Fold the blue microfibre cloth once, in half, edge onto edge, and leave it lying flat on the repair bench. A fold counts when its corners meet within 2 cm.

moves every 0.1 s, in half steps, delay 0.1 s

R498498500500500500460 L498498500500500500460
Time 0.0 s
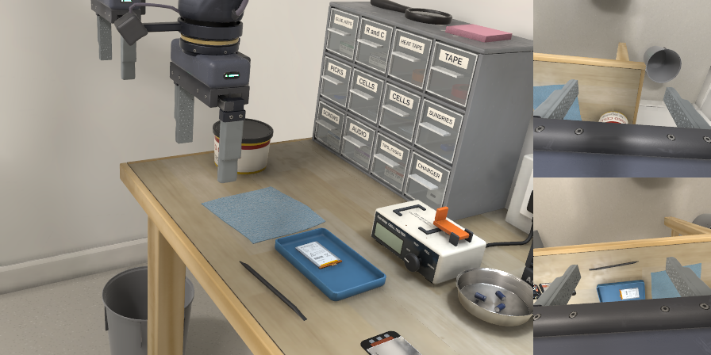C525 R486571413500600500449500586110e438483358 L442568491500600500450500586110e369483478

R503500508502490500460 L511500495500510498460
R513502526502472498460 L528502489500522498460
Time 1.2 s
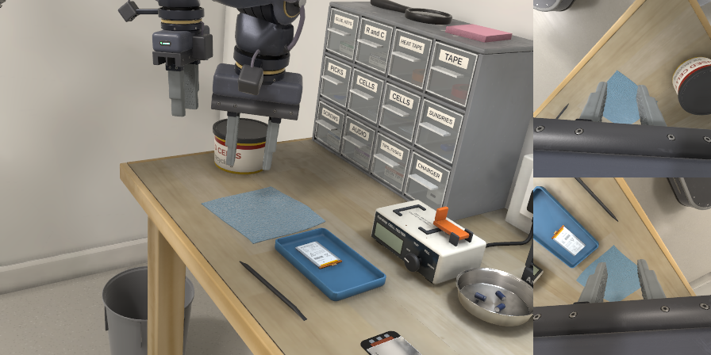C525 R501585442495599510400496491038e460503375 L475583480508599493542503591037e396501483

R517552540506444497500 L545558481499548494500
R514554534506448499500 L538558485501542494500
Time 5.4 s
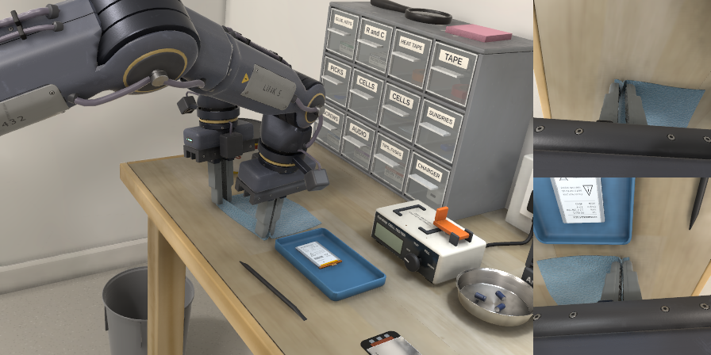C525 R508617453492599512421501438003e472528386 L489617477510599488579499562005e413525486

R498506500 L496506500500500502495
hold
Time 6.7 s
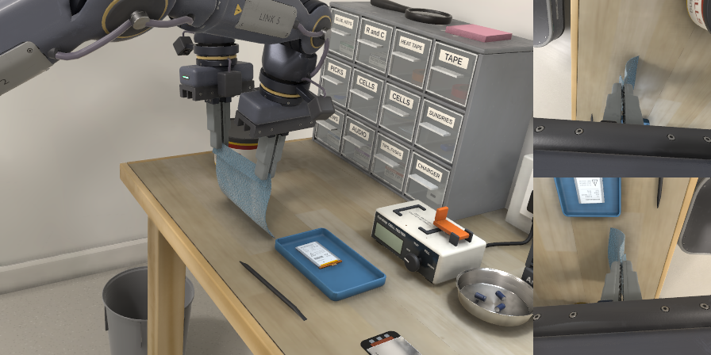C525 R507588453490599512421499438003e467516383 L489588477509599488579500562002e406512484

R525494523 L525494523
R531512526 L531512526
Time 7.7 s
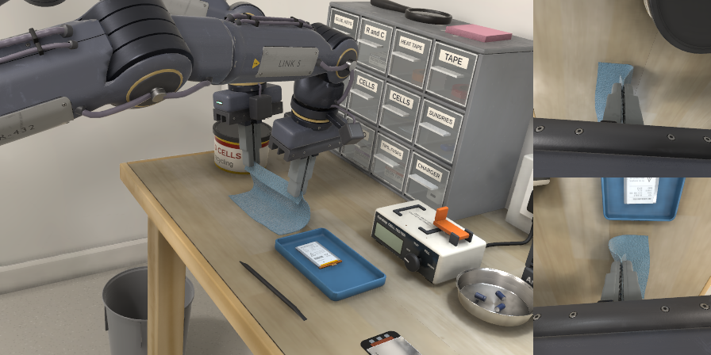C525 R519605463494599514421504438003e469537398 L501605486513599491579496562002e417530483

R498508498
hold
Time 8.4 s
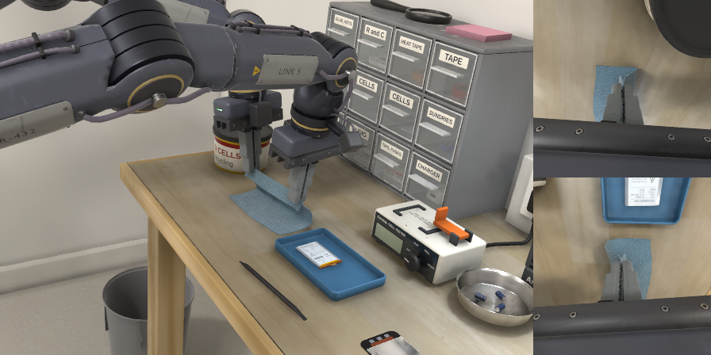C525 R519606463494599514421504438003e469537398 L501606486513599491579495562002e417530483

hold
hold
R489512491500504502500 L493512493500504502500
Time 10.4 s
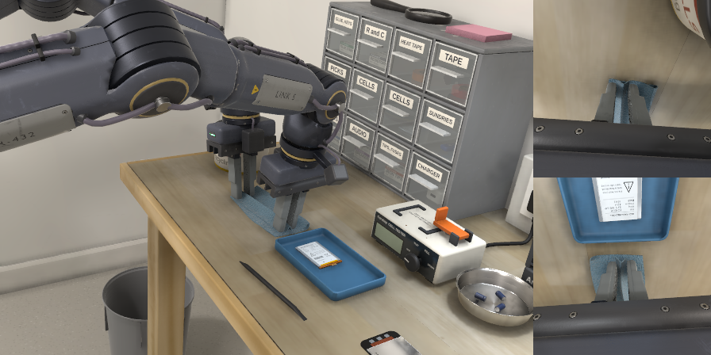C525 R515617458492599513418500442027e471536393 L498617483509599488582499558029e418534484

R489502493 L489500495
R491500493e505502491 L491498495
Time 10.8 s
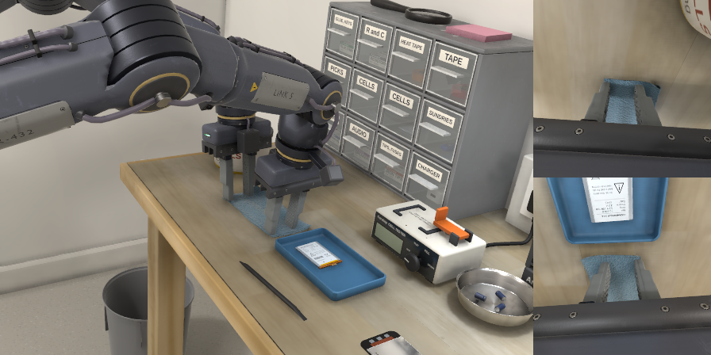C525 R514617457491599513418500442031e472535391 L496616482509599488582500558030e417532485

R497440492500500500500 L490440501e487472504
R498418484500500500529 L484420502500500500530e479460507
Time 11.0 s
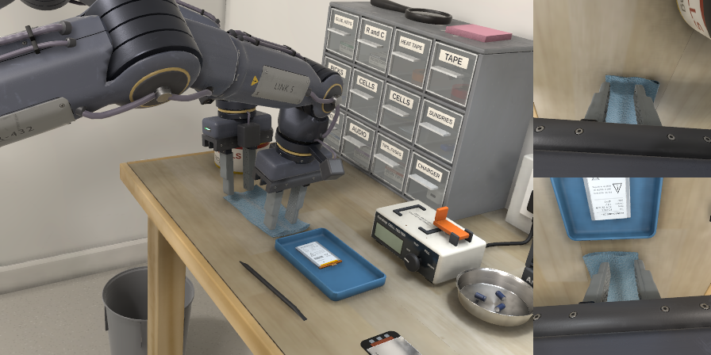C525 R514611457492599513418500442031e471531390 L495611482509599488582500558030e415528485

R497412473 L475412509e471452508
R498414466 L466412512e467448510
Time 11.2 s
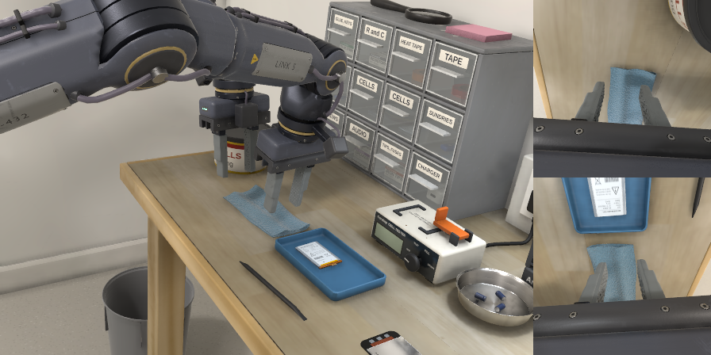C525 R514601454492599513418501442052e470525387 L493601483509599488582499558058e412522486

R499430462 L464430514e466456512
R500450468 L468452510
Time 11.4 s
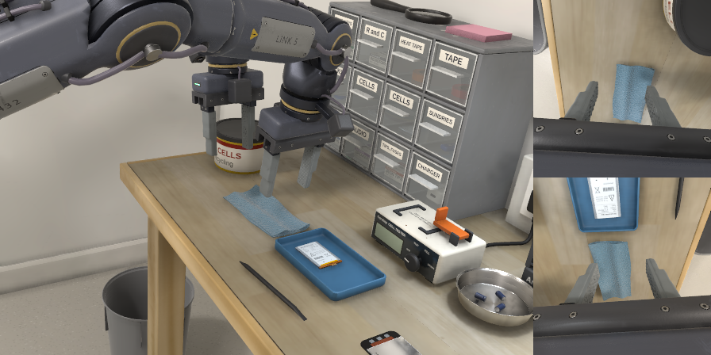C525 R514593450492599513418501442060e469520383 L489593484510599488581499558060e407517487

R498476482 L479476505
hold
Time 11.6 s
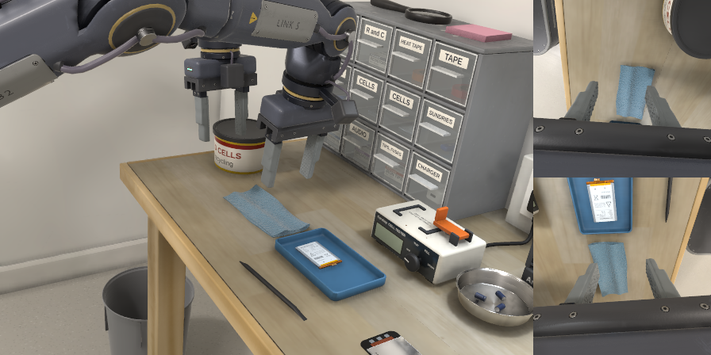C525 R514590448492599513418501442060e469518381 L487590485509599488581499558060e405514488

hold
R498500498
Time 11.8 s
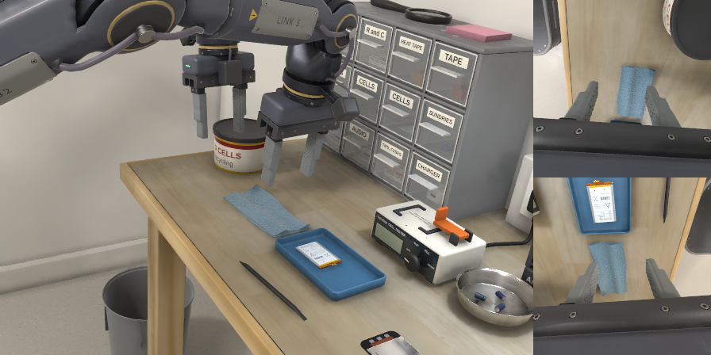C525 R514590448491599513418500442060e469518381 L487590485509599488581500558060e405514488

R498498498
hold
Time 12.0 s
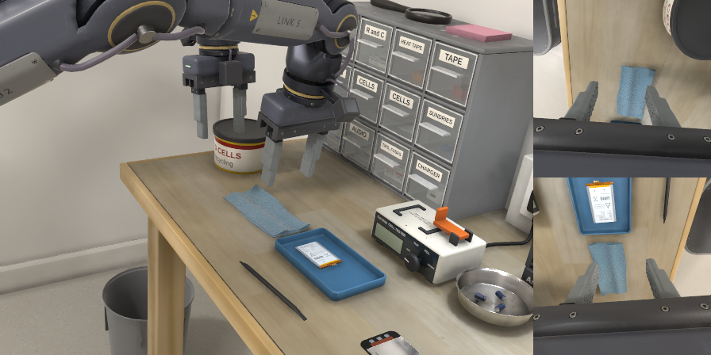C525 R514590448491599513418500442060e469518381 L487590485509599488582500558060e405514488

hold
hold
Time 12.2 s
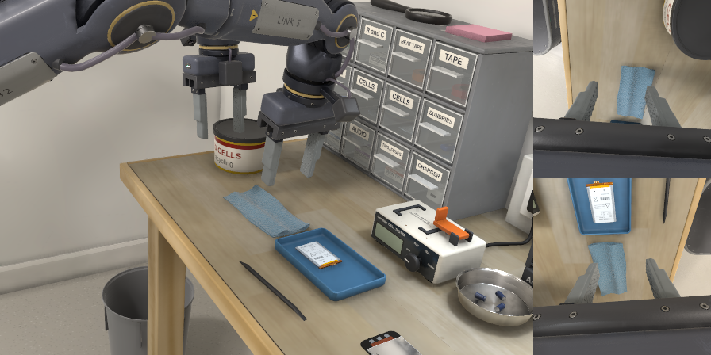C525 R514590448491599513418500442060e469518381 L487590485509599488582500558060e405514488

hold
hold
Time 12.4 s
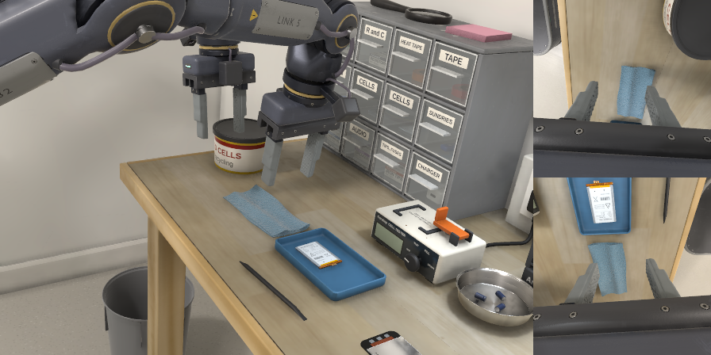C525 R514590448491599513418500442060e469518381 L487590485509599488582500558060e405514488

hold
hold
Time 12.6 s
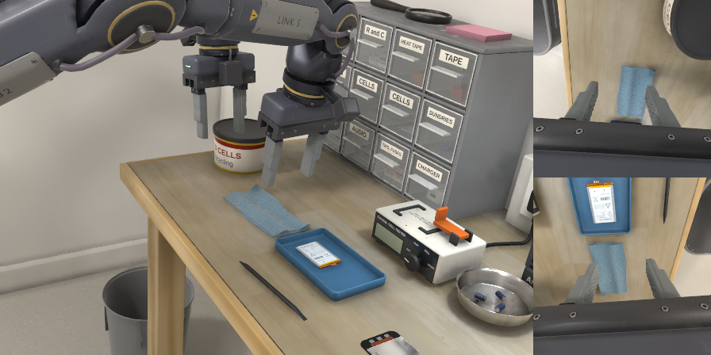C525 R514590448491599513418500442060e469518381 L487590485509599488582500558060e405514488

done
